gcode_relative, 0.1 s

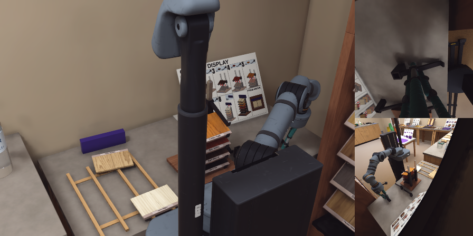R 413 -590 33, 25 1 -97, -83 -52 -22, 22. Base. Camera -567 495 1037, 73 -43 -53, -51 -86 0

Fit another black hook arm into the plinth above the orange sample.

G91 G1 X0.6 Y3.2 Z16.7 A0.0 B0.0 C0.0 S14.3
